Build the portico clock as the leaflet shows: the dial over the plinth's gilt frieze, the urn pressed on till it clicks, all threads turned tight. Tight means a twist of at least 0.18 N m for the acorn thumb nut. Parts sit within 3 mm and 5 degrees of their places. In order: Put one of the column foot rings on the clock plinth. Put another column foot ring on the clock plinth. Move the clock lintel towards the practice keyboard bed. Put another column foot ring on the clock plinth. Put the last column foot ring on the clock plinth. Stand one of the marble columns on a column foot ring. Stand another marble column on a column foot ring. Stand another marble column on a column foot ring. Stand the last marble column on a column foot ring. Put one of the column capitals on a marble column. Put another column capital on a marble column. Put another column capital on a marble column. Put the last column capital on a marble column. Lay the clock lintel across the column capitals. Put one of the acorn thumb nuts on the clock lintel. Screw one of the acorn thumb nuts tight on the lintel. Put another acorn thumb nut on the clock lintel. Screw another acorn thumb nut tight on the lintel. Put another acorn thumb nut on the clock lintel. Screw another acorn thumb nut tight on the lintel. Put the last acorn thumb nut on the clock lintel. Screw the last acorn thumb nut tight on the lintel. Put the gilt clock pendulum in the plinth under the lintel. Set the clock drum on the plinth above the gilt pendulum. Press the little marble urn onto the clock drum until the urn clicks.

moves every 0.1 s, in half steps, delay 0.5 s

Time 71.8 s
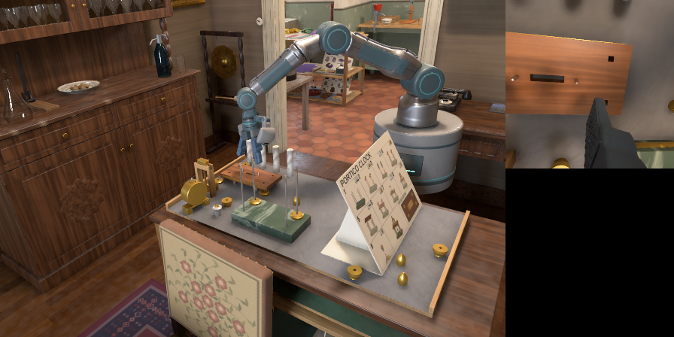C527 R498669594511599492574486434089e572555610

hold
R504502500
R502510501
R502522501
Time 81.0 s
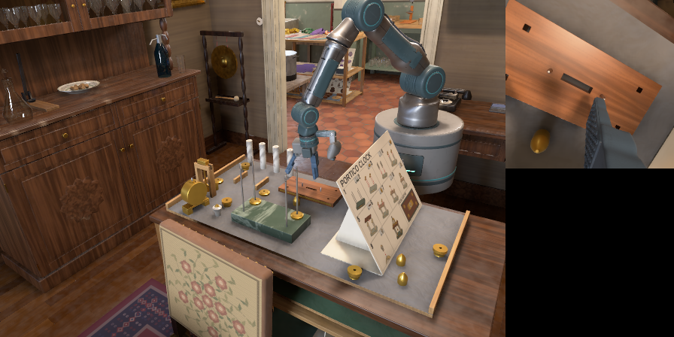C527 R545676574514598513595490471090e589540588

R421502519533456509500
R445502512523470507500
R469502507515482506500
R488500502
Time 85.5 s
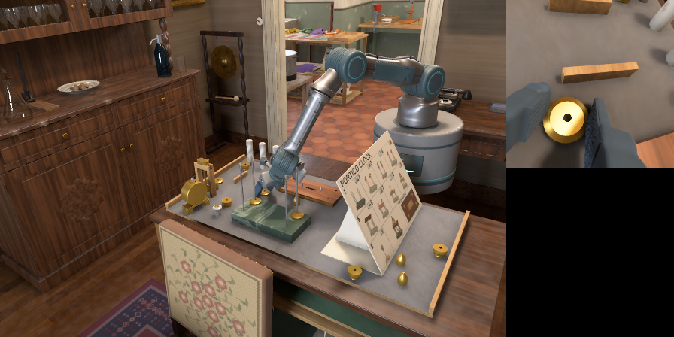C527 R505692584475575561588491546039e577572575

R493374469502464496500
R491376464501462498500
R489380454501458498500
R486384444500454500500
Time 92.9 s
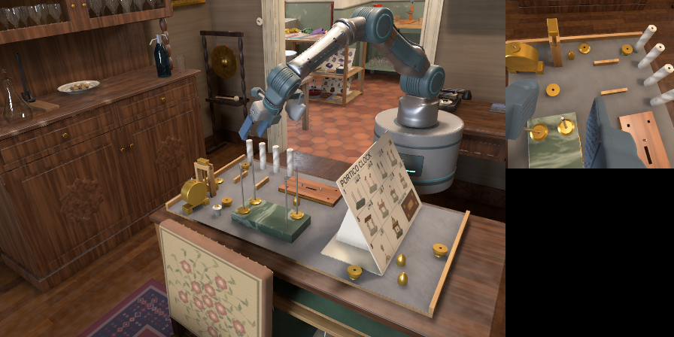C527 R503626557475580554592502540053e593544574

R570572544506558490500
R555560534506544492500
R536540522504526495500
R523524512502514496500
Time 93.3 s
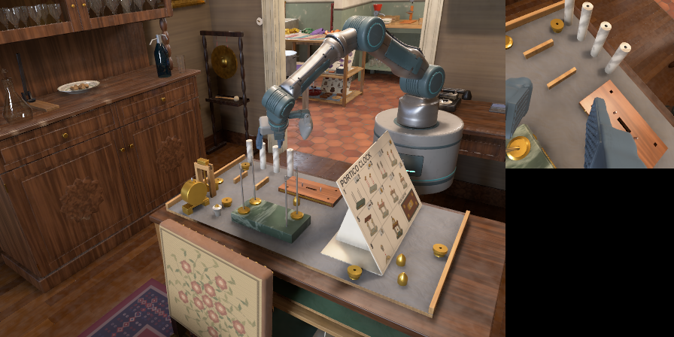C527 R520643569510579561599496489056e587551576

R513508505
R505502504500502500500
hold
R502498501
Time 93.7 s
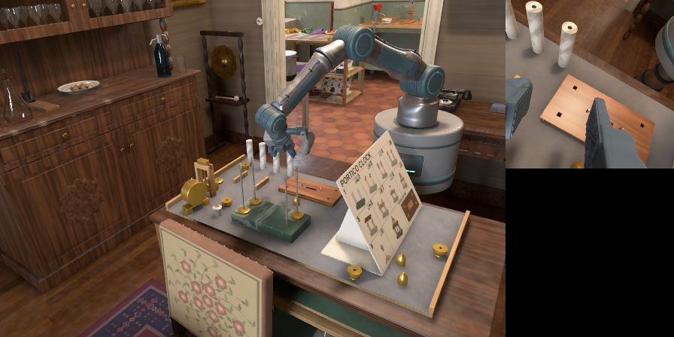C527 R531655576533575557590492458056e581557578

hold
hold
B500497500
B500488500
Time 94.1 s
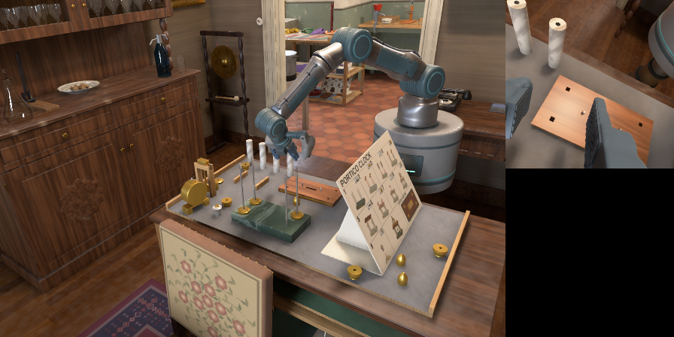C527 R532657577535575556589491455056e581558579

B500474500
B499460500
B499449500
B499441499
B499436499
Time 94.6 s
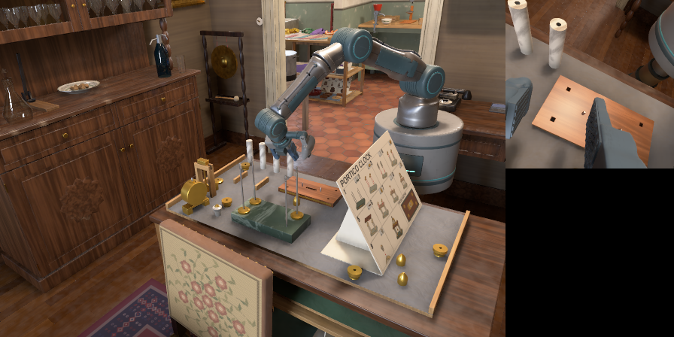C527 R532657578535575556589492455056e579558580

B499435499
B499436500
B499441499
B499449499
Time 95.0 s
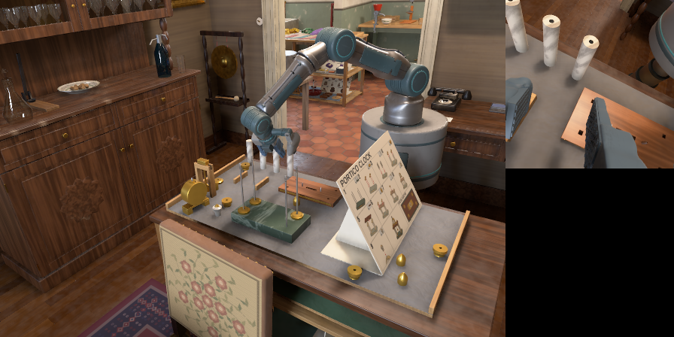C527 R515657589535575556589492455056e564558591

B499460499
B499473500
B500487500
hold
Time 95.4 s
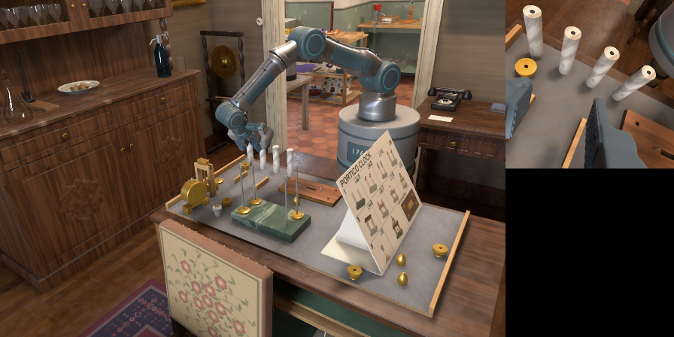C527 R494657605536575556589491455056e543558607

hold
hold
hold
hold
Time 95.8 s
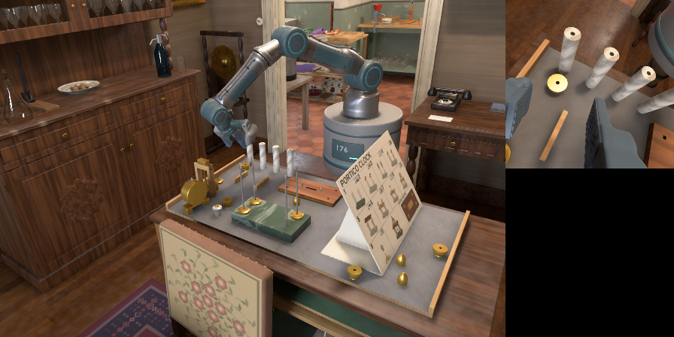C527 R484657613536575556589491455056e533558614

hold
hold
R500496500499508502500
R496496498497520503500
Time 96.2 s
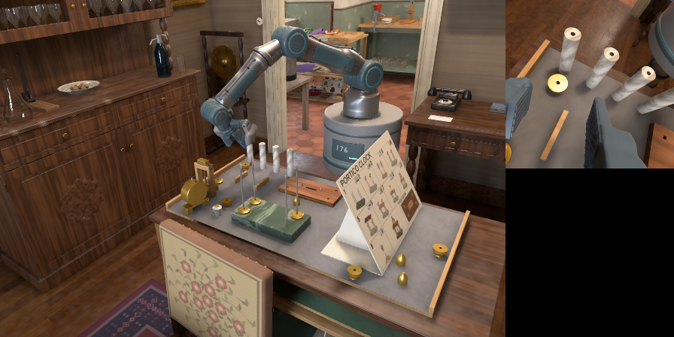C527 R484657612536575556589491455056e533558614

R491502496493536506500
R488510493491552507500
R480516492490568509500
R474522489490578509500
R469526487492584510500
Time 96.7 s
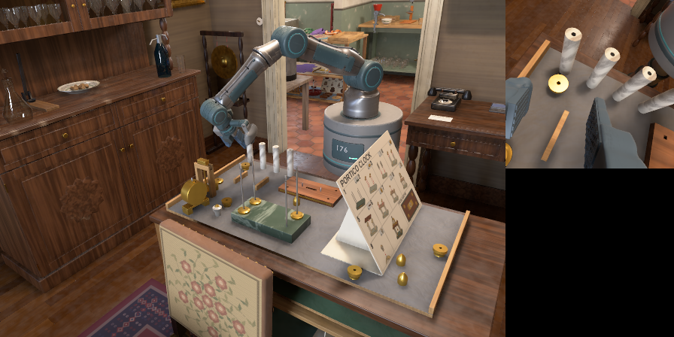C527 R484657612537575554587492452056e532559615

R467528486495586507500
R463528485496586505500
R459528483496584500500
R455530483496584498500
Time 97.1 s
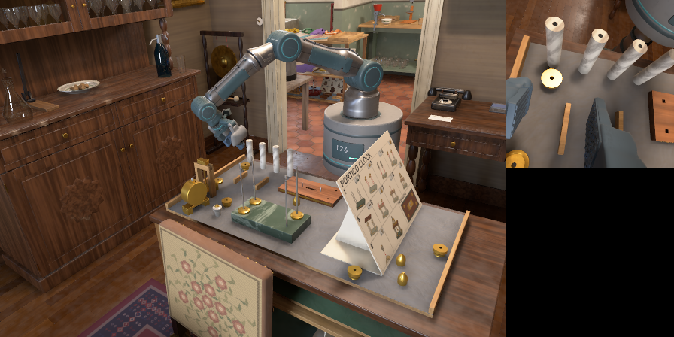C527 R480660611550580532562492422056e525565623

R450530484496584494500
R447530482495584491500
R446532484493580491500
R448530485493572491500
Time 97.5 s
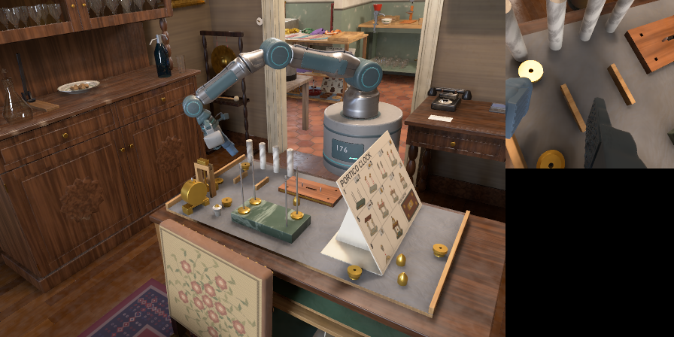C527 R472666607556583496507491401056e519573633

R455526488493560491500
R467520491496542494500
R481512494497526497500
R493504497498512499500
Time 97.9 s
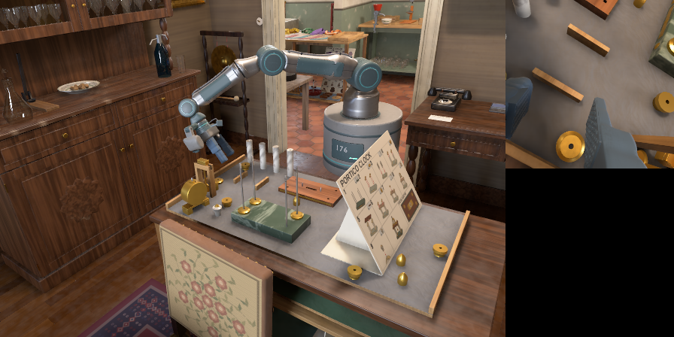C527 R461672604548579463450490414056e515581643

hold
hold
hold
R504502500
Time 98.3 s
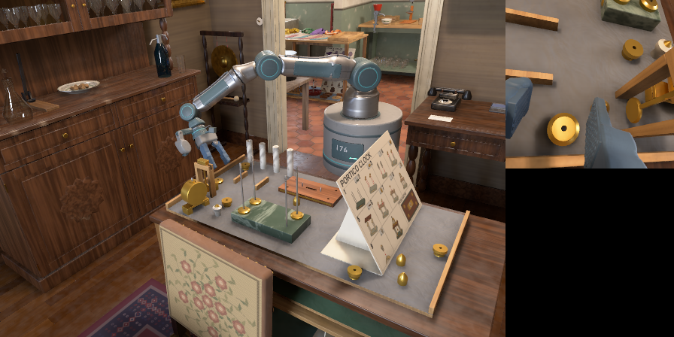C527 R452678602535575444421492439056e513585647

R505510498
R503520497499500502500
R503526499
R502532501
R502536501
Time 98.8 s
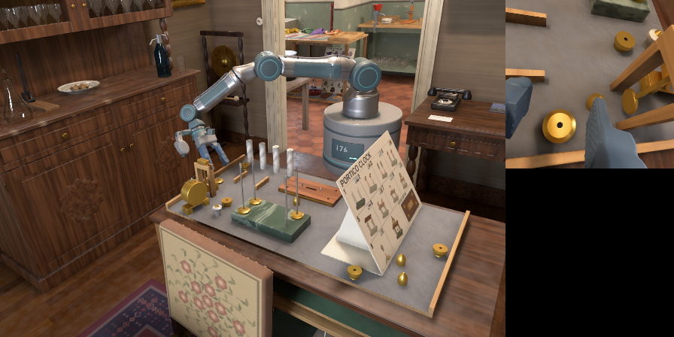C527 R451679602534575443419492442056e513586647

R503536499
R504530500
R504522500
R506518502
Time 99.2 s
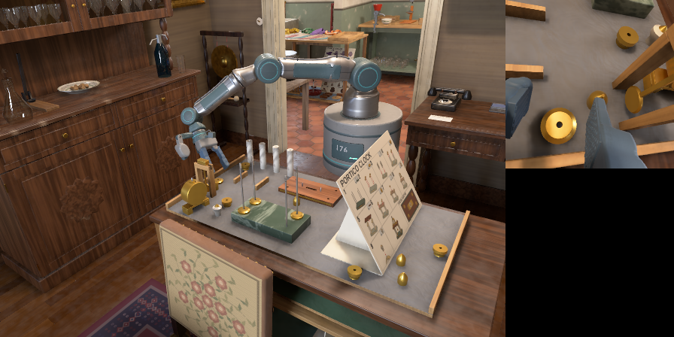C527 R451684601533575442419491442056e513590647

R506512502
R506506502
hold
R506504502
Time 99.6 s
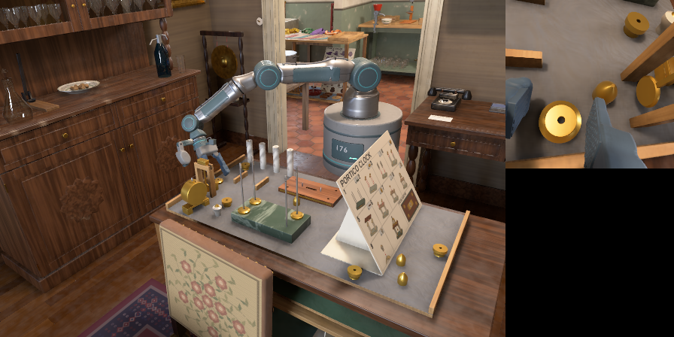C527 R451691601533575442419491442056e512596647

hold
hold
R504502502499500502460
R504502502499500502460
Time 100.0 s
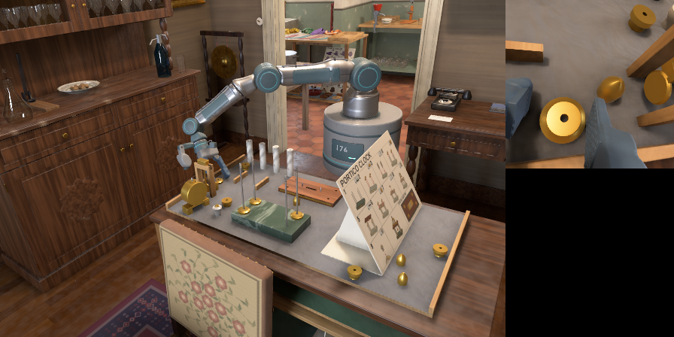C527 R451693601533575442419491442056e512598647

R504502502499500502460
R503502499498500504460
R503502497498500504490
R503502497499500502490
R503502497499500502490
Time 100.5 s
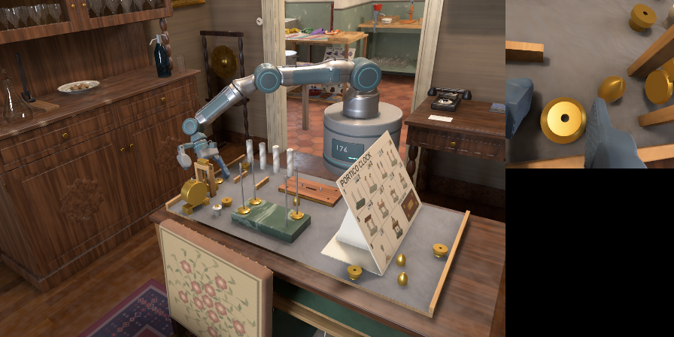C527 R451693601534575443419492442054e512598647

hold
hold
hold
hold
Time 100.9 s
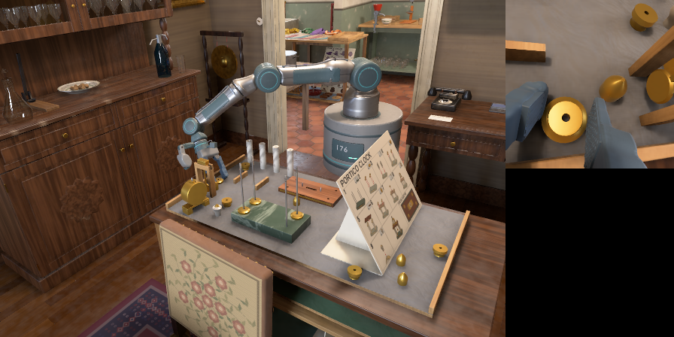C527 R452693602533575443419492442042e512598647

R503498497
R505490498497498501500
R510472496499492502500
R519450495499486502490
R535428489501472503490
R553418483503456503490
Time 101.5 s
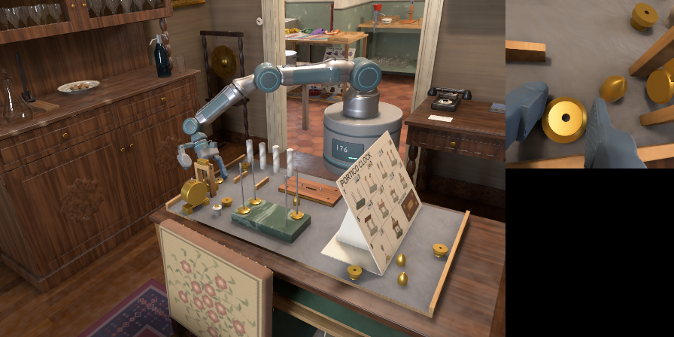C527 R452693602533575443419492442042e512597647

R567412474505438504500
R580412470505426504500
R586416466504418506500
R586420464504414506500
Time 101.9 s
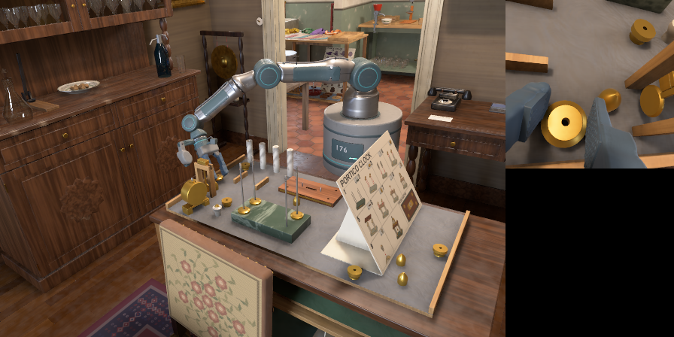C527 R455685600538575447426491434039e513590645

R584428464504412506500
R581434462503412503500
R575438460503412503500
R572440458503412503500
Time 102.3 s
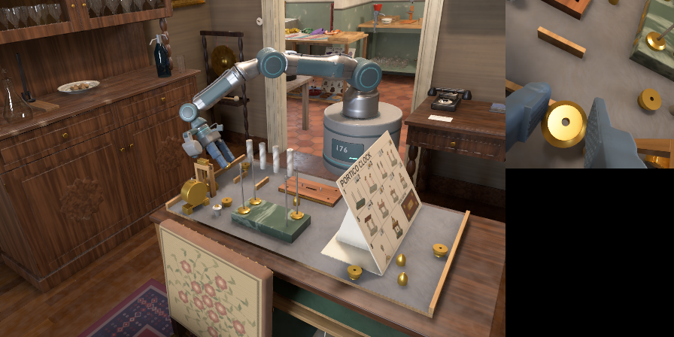C527 R469669594555579472466490406039e518577633

R567444454503414503500
R563448453504414502500
R558452448504414502500
R555454445504414502500
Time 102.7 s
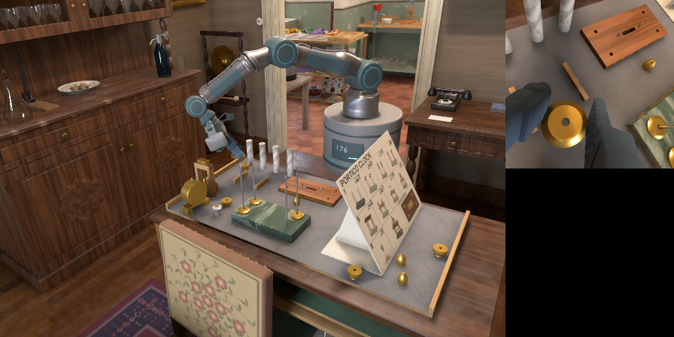C527 R485655587558581509527492404039e527565617

R552456442504414502500
R551458441504414502500
R546460437502414501500
R543464433502414501500
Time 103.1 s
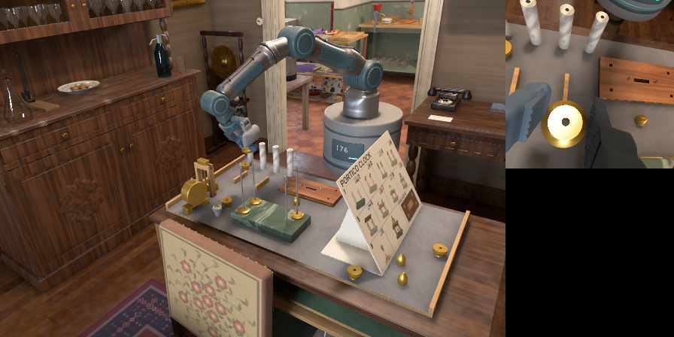C527 R497645577540582542578494438039e542555603

R540468430502414501500
R537472427504416502500
R533476425504416502500
R530482422504414502500
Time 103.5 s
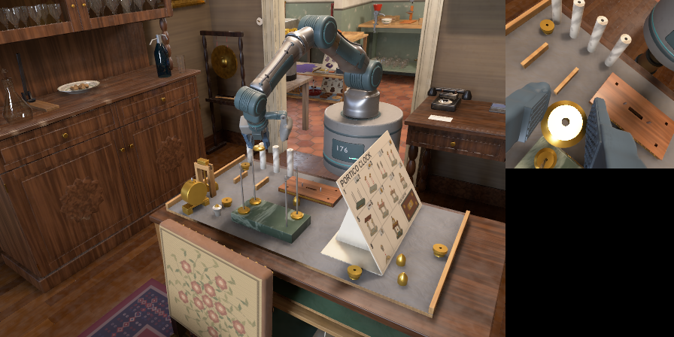C527 R507637564506581559600496495039e559545593

R527486418504414502500
R526490418506414502500
R525496415505414504500
R523500414505418504500
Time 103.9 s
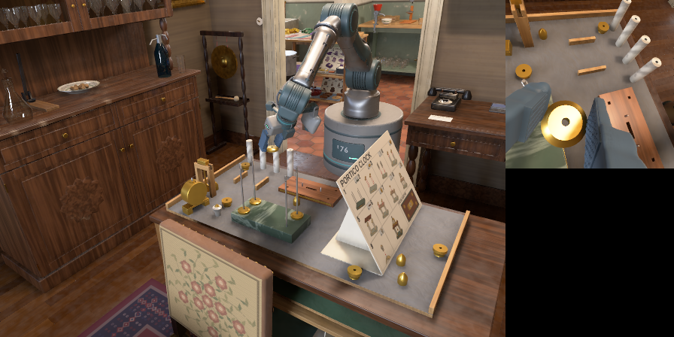C527 R515632549470579554584495553039e575538589

R521504422503428503500
R519508434501440503500
R512508455499456502500
R509504473499474502500
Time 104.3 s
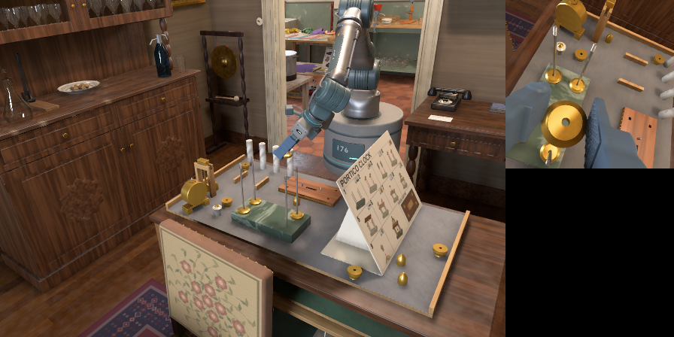C527 R520630531443576529538493592039e587532589

R505500489500488500500
hold
R498498504498500499500
hold
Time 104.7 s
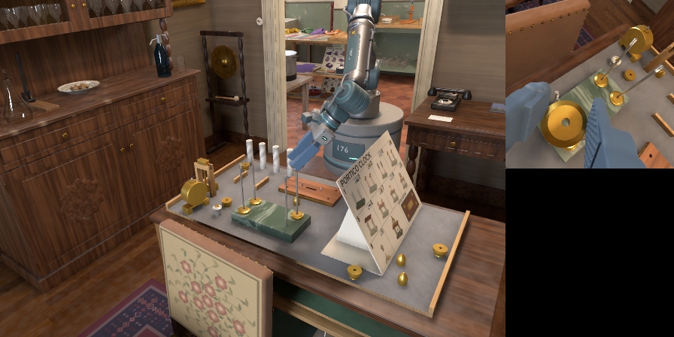C527 R524632517433575503494491599039e592530590

hold
hold
hold
R498498506
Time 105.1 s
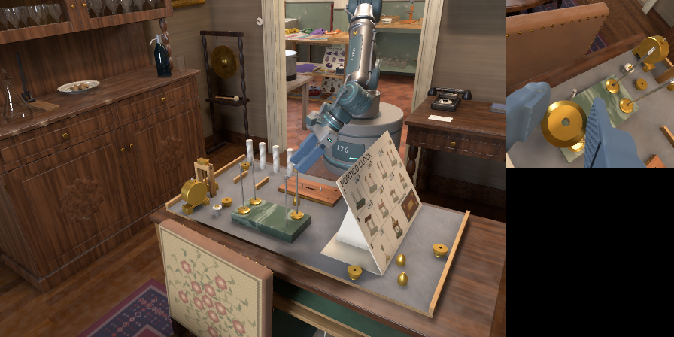C527 R525632515433575499489491599039e592530590

R495498507
hold
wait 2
R493498501
R485498500
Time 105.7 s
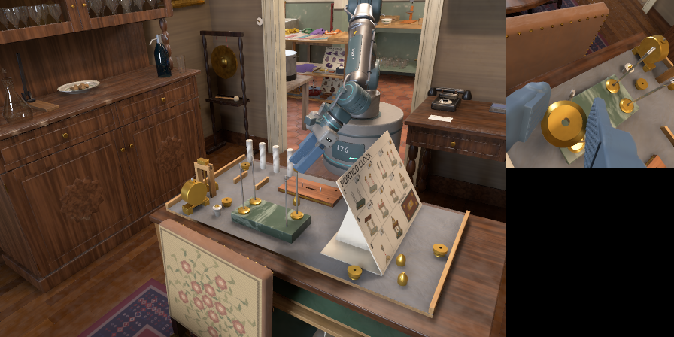C527 R524632515433575499489491599039e592529590

R472500499500502500500
R463502500
R461506499500502500500
R466508499500502500500
R476510501
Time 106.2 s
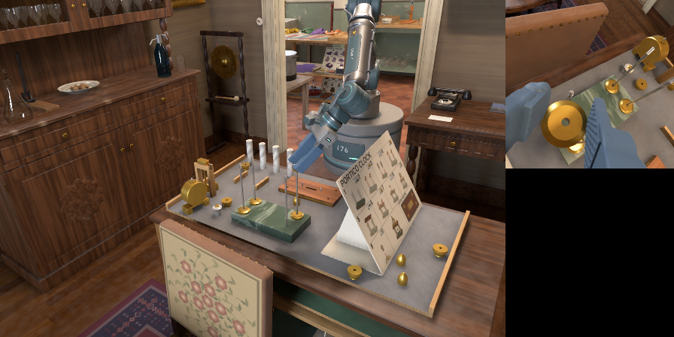C527 R523632515433575499489491599039e591530590

R486514503
R495520502
R499528502
R501540503
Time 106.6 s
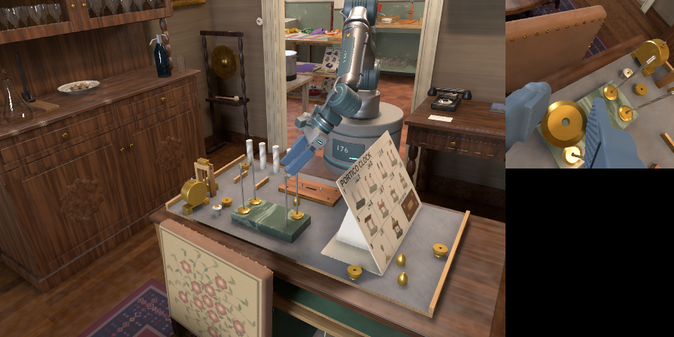C527 R516634514434575500491491599039e587533588

R501550503
R501560503
R501566503
R501570503
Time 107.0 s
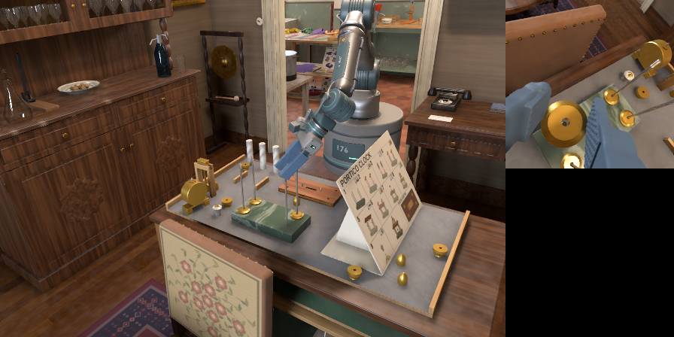C527 R514638514433575501491491599039e585536586

R501570503
R501568503
R500568504
R499568502
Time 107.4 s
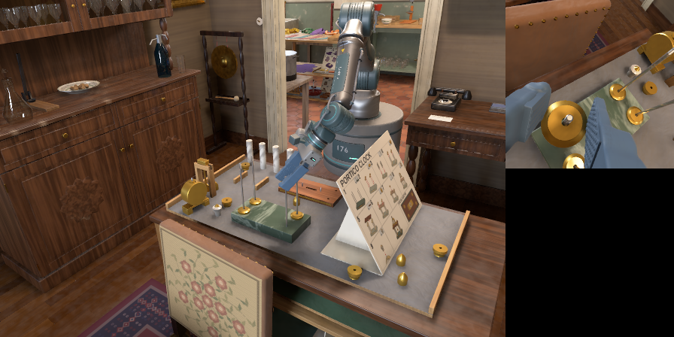C527 R514649514433575501491491599039e584542581

R499568502
R501562503
R500554504
R501540503
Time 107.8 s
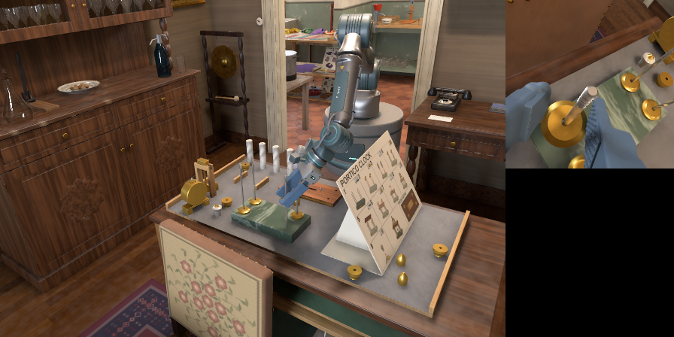C527 R514664514433575501491491599039e582550576

R499530502
R501516503
R500508504
hold
